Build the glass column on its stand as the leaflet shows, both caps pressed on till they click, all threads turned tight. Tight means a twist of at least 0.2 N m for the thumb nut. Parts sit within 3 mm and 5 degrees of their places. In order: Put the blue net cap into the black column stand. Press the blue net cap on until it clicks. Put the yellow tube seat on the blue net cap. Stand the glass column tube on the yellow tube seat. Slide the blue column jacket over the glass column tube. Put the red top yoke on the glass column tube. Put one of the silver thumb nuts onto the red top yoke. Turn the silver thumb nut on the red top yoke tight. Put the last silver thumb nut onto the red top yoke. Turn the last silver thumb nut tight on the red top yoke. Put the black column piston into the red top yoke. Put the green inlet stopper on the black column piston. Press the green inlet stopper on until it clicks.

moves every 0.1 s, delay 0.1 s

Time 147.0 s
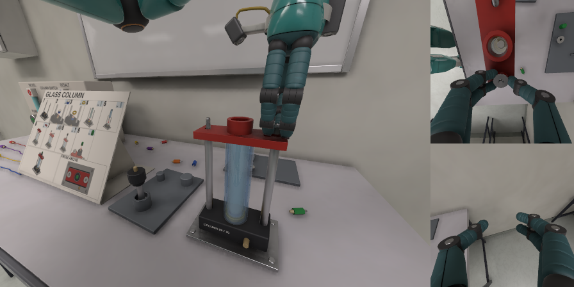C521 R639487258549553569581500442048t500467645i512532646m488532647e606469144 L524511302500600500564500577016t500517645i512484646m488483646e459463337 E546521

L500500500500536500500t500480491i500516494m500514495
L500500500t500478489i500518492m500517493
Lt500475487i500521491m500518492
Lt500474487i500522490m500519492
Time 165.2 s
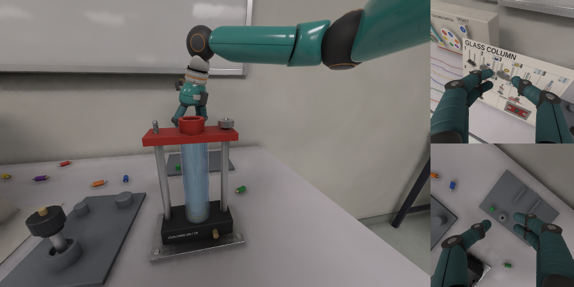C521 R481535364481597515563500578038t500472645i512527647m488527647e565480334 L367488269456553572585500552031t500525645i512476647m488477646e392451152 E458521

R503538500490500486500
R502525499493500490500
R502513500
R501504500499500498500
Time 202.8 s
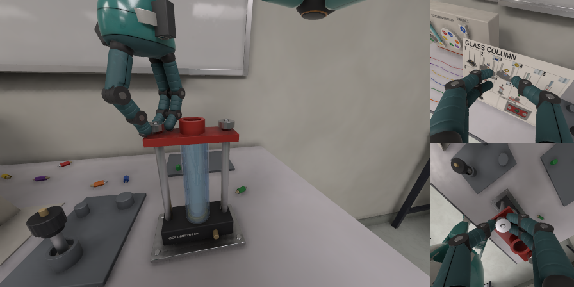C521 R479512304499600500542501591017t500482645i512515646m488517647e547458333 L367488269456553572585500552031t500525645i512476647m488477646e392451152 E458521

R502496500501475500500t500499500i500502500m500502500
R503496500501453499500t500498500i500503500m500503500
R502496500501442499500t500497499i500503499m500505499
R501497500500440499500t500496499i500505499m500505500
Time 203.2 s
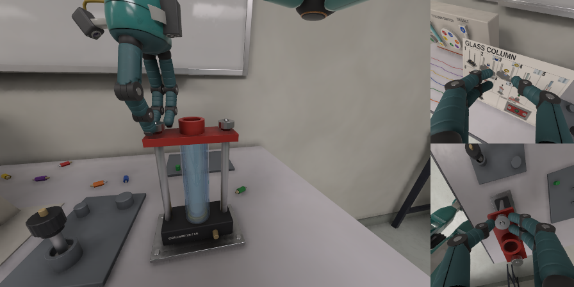C521 R480510304500600500487500599023t500479646i512519647m488520647e547459333 L367488269456553572585500552031t500525645i512476647m488477646e392451152 E458521

R501499500500440499500i500505500e500502501
R500500500500441500500t500498500
R500500501500440500500
R500499501500440499500
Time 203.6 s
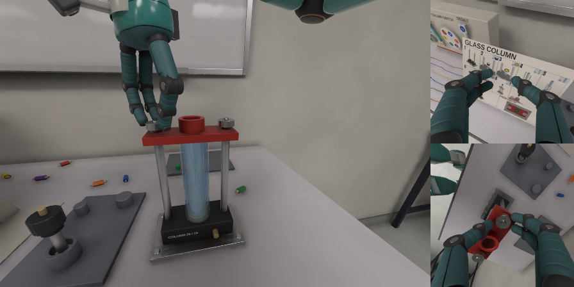C521 R480509304499600500415499553030t500476645i512523646m488523647e548460334 L367487269456553572585500552031t500525645i512476647m488477646e392451152 E458521

R500500501501440499500
R500500501501440500500
R501501501500441500500e501502500
R501501502500441499500
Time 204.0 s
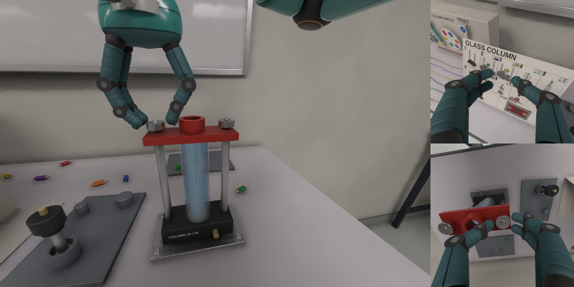C521 R480509304499600500402499478028t500478645i512524647m488523647e547462334 L367488269456553572585500552031t500525645i512476647m488477646e392451152 E458521

R500500502501440499500t500497501
R499500501501440500500
R499500500500440500500
R499501499500440499500
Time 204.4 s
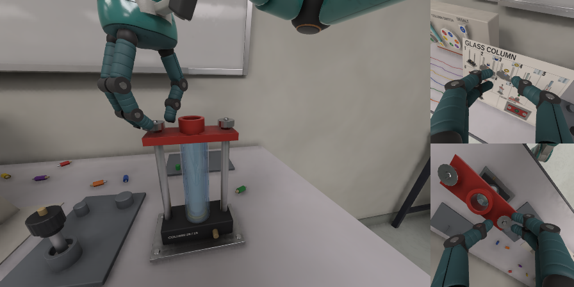C521 R480509305499600500465500406031t500475646i512524647m488523647e547465334 L367488269456553572585500552031t500525645i512476647m488477646e392451152 E458521

R499502500501441499500
R499504500501440500500e499503500
R499505500500440500500
R500504500500444500500
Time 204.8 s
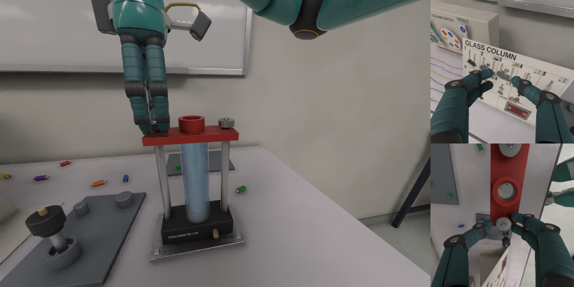C521 R479510305499600500540500409031t500475646i512524647m488523647e546466334 L367488269456553572585500552031t500525645i512476647m488477646e392451152 E458521

R500503499500465500500
R500501499500487500500
R500500500m500501500
hold
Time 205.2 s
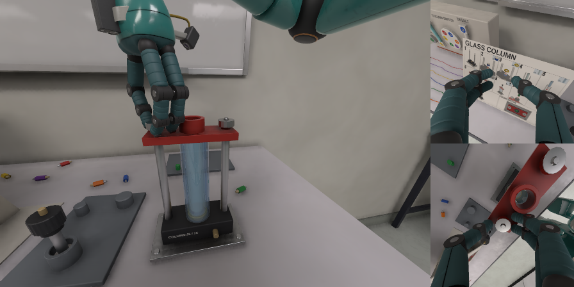C521 R479511304500600500575500433031t500475646i512524647m488523647e546468334 L367487269456553572585500552031t500525645i512476647m488477646e392451152 E458521

Rt500505500i500496500m500496500
Ri500495500m500495500
R500500499t500506500
Rt500505500i500495500m500495500
R500500499500504500500t500505500i500495500m500495500
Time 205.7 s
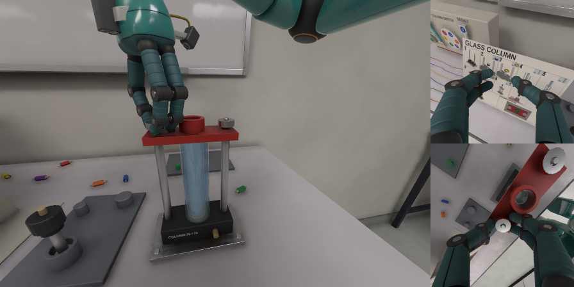C521 R479511304499600500574500433022t500480646i512519646m488519647e546468334 L367487269456553572585500552031t500525645i512476647m488477646e392451152 E458521

R500500500500524500500t500500499i500495500m500495500
R500501500500546500500t500500499i500498500m500500499
R501501500500558500500t500512495i500493497m500493497
R501501501500560500500t500523490i500487494m500486494e502495500
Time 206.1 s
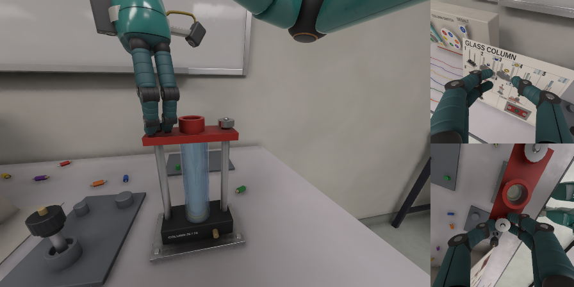C521 R479511304500600500537500407019t500480646i512516647m488517647e546467334 L367487269456553572585500552031t500525645i512476647m488477646e392451152 E458521

R501500501500560501500t500526488i500484493m500482493
R501500500500560501500t500524489m500482493
R501500499499560501500i500483493m500481493
R500500499499560500500t500523489
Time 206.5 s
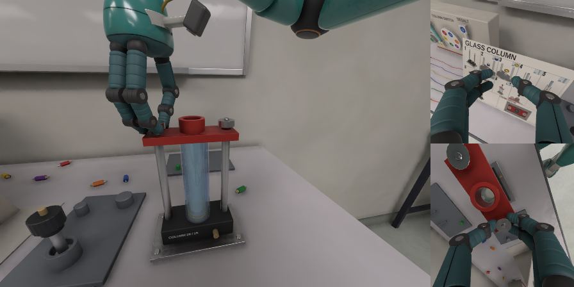C521 R480512304499600501462500408015t500484645i512515646m488516646e547466334 L367488269456553572585500552031t500525645i512476647m488477646e392451152 E458521

R500500499499560500500t500524488i500482492m500480492e501493499
R500500499500560500500
R500500499500560501500t500525488
R500500499500560501500t500525487i500481492m500479491
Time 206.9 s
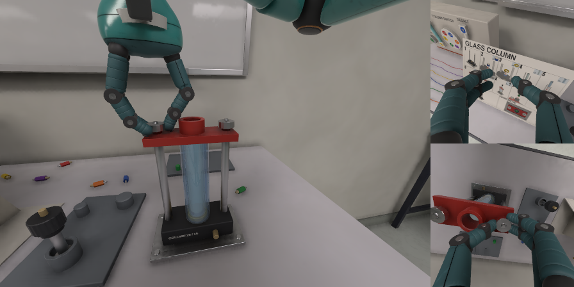C521 R480512304500600500404500471015t500484645i512515646m488516646e547464334 L367488269455553572585500552031t500525645i512476647m488477646e392451152 E458521

R500500499499560501500t500526487
R500500500499560500500
R500500500500560500500e500493500
R500500500500560500500
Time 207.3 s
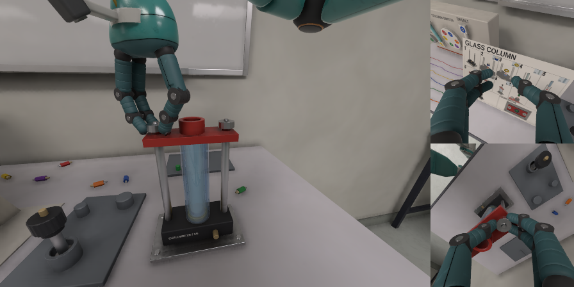C521 R480512303500600500423500564015t500484645i512515646m488516646e547462334 L367488269456553572585500552031t500525645i512476647m488477646e392451152 E458521

R500500500500560501500
R500500500500560501500
R500500501500560501500
R500500501499556500500e501494499
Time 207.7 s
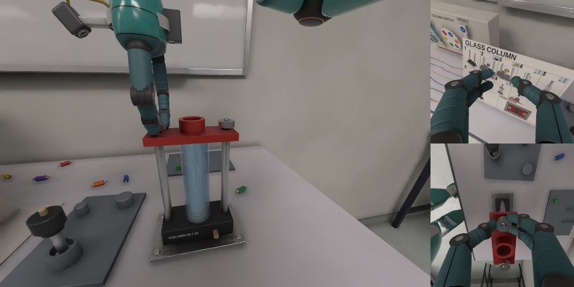C521 R480512303500600500489500599015t500484645i512516646m488516646e547461334 L367488269456553572585500552031t500525645i512476647m488477646e392451152 E458521

R501500501500536500500
R501500500500514500500
hold
hold
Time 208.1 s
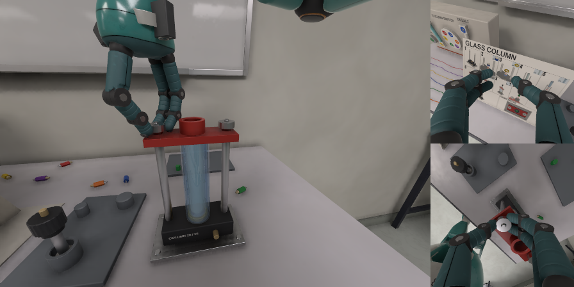C521 R479512303500600500542500591015t500484645i512515646m488516646e547459333 L367488269456553572585500552031t500525645i512476647m488477646e392451152 E458521

R501499500t500519491i500485493m500484493
R502497500500496500500t500507497i500495498m500494498
R502495500500475500500t500499500i500501500m500501500
R502493500500453500500t500498500i500502500m500502500
R502494499501442500500t500498500i500503500m500504500
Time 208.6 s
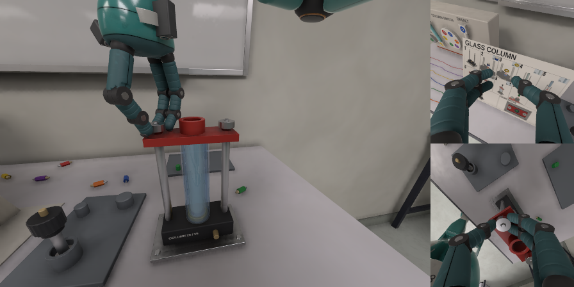C521 R480511303500600500520500598018t500481645i512517646m488517646e547460333 L367488269456553572585500552031t500525645i512476647m488477646e392451152 E458521

R501498500501440500500t500497500i500504500m500504500
R500500500500440500500t500495500i500505500m500505500
R500501501500441499500i500505500
R501504501501440499500i500503500
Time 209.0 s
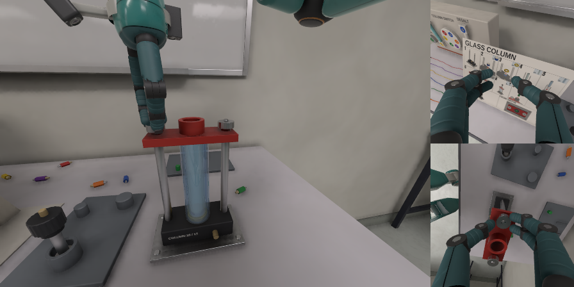C521 R480510303499600500446500584026t500478645i512521647m488521647e547462334 L367488269456553572585500552031t500525645i512476647m488477646e392451152 E458521

R501507501500444500500i500501500e501505501
R500505500500465500500
R500502500500487500500
hold
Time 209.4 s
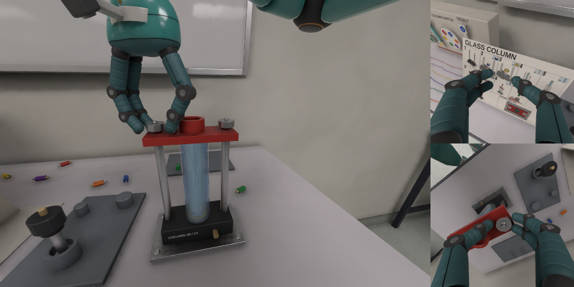C521 R480511304499600500403500526030t500476645i512524647m488523647e547463334 L367488269456553572585500552031t500525645i512476647m488477646e392451152 E458521

hold
Rt500503500i500496500m500496500
R500500500t500504500i500495500m500495500
Rt500504500i500495500
Rt500504500i500495500m500495500
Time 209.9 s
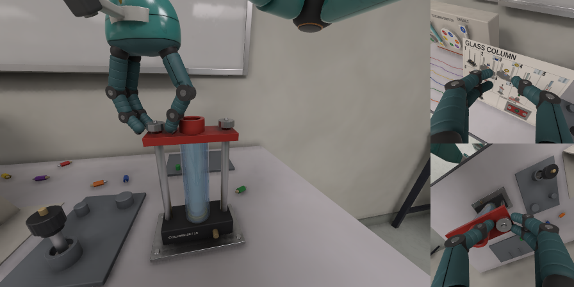C521 R480512304500600500403500524025t500479645i512521647m488520647e547463334 L367488269456553572585500552031t500525645i512476647m488477646e392451152 E458521

Rt500504500i500495500m500499500
Rt500504500i500495500
Rt500499500i500495500m500501500
R500501500500503500500t500509497i500493497m500491497
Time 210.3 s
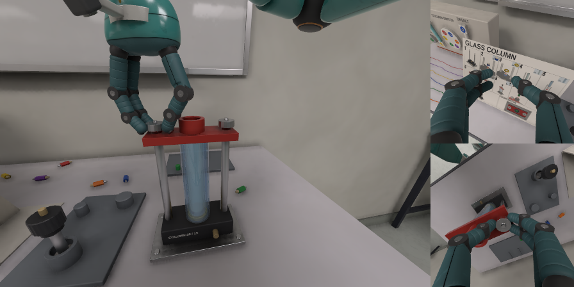C521 R480511304499600500403499524019t500482645i512517647m488519647e547463334 L367488269456553572585500552031t500525645i512476647m488477646e392451152 E458521

R500501500500517500500t500516493i500487494m500484494
R500501499500530500500t500512495i500491496m500489496
R500500500500524500500t500514494i500489496m500489496
R500500500t500516493i500488495m500487495
